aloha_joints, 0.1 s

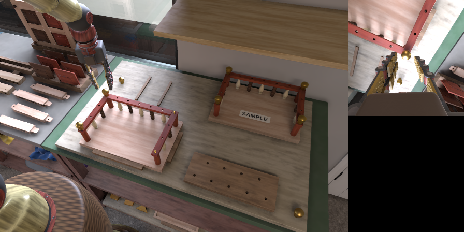R joints 6 11 33 93 0 42 162, 572 -53 977, 1 0 -100, -21 98 0, 42. Torso joints 252. Camera -93 -439 1623, 62 11 -77, 11 -99 -5
[0.101, 0.195, 0.577, 1.629, 0.005, 0.732, 2.826, 0.32, 0.252]

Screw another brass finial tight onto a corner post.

[0.098, 0.251, 0.556, 1.563, 0.005, 0.764, 2.713, 0.32, 0.252]
